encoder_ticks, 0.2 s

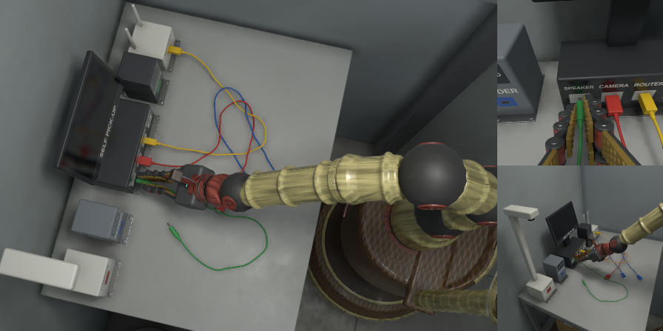R joints -16 -5 38 102 46 -12 141, 693 155 63, 80 8 -60, 10 -99 0, 10. Torso joints 28. Camera 393 317 1491, 6 -19 -98, -94 -33 0
1861,1994,2480,3210,2568,1916,3657,10,28

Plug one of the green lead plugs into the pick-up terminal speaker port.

1862,2004,2482,3195,2566,1913,3659,0,28
